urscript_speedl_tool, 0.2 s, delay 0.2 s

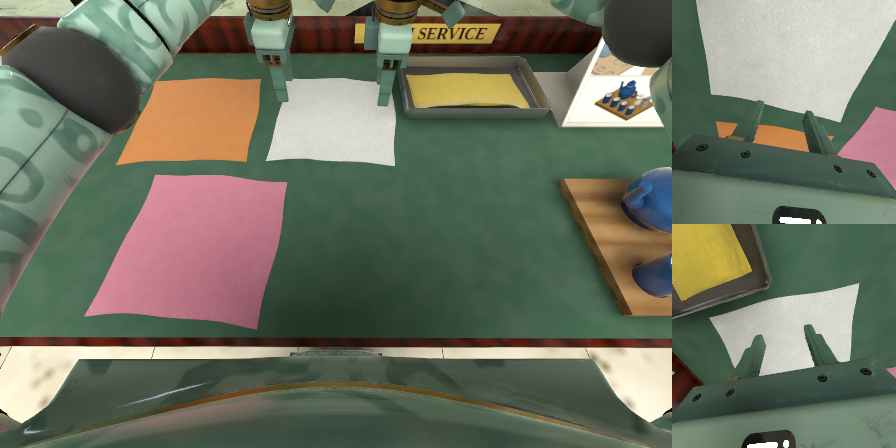R 93 325 465, 0 100 -1, -6 -1 -100, 55. L -102 323 475, -1 100 0, -5 0 -100, 55. Base. Head 0 63. Camera 1219, 0 89 45, 100 0 0

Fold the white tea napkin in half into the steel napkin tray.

speedl(in_tool([-0.001, -0.004, 0.078, 0.00, 0.00, 0.00]), a=5) # right
rq_move(128) # right
speedl(in_tool([0.003, -0.003, 0.077, 0.00, 0.00, 0.00]), a=5) # left
rq_move(127) # left
set_base([0.000, 0.000, 0.00])
set_head([0.00, 0.00])
